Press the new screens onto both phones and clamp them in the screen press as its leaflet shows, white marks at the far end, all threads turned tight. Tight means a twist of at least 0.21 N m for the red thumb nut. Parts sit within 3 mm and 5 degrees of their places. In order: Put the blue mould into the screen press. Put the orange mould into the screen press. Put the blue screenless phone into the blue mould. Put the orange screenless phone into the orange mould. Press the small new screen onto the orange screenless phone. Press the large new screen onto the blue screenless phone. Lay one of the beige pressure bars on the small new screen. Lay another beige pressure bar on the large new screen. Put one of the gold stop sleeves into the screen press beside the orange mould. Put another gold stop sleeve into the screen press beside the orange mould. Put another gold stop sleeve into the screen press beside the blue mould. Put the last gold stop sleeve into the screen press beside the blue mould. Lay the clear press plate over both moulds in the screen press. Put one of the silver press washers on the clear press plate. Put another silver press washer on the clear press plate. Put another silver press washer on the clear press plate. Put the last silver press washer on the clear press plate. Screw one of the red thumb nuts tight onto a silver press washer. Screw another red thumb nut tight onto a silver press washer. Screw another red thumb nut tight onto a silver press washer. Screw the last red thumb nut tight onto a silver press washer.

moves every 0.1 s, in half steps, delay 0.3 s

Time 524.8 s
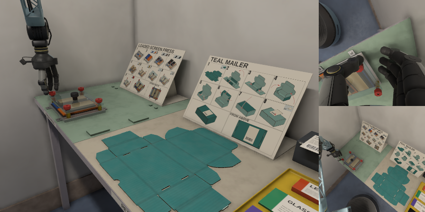C521 R363588536500600500485500599039t500468675i530530678m500531678r470530678e384429467

R497502450t500493502
R451498456t500497500
R421500480t500499500
R410500510t500503499
R444500540t500508499
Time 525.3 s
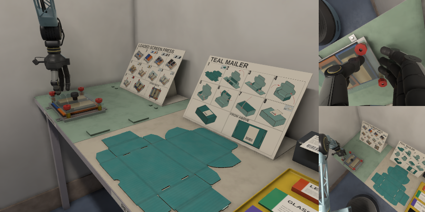C521 R374588531500600500486500599041t500466676i530530678m500531678r470530678e389425465

R497500553t500509499
R552500541t500504499
R581500522t500501500
R583502489
R554504462t500493502
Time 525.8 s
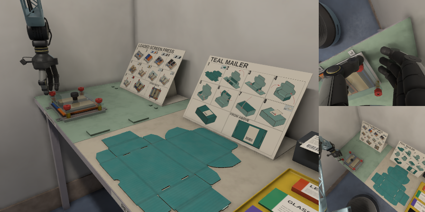C521 R363588536500600500486500599039t500468676i530530678m500531678r470530678e384429467

R497502450
R450498456
R423500479t500499500
R408500508
R442500541t500508499e476522512
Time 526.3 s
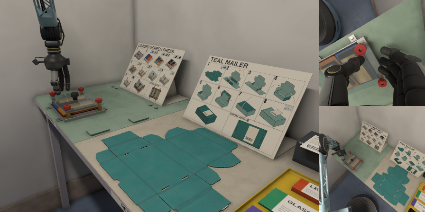C521 R374588530501600500485500599043t500465676i530530678m500531678r470530678e388425465

R495500554t500509498e508530513
R554500543t500503499
R581500520t500501500
R583502487t500496501
R554504460t500493502
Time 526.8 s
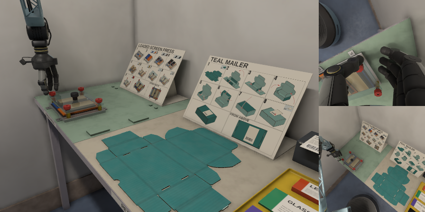C521 R363588536500600500485500599039t500468675i530530678m500531678r470530678e384429467

R497502450t500493502
R450498458t500497501
R421500480t500499500
R410500508t500503499
R444500540t500508499
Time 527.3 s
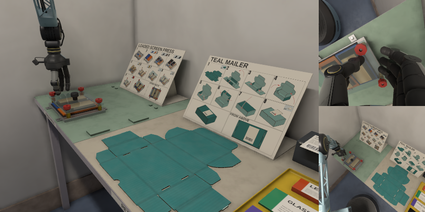C521 R373588530501600500485500599043t500464676i530530678m500531678r470530678e389425465

R495500554t500509499
R552500541t500504499
R581500520t500501500
R583502489
R556504462t500493502
